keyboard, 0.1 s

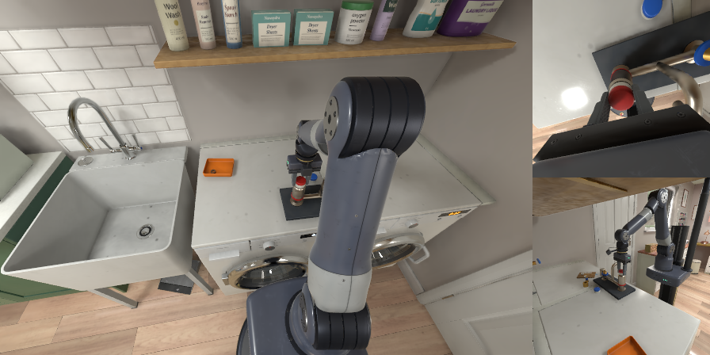R 129 574 492, 0 100 0, 99 0 12, 40. Camera 722, 0 75 67, 100 0 0

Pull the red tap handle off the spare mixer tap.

> r3 x11
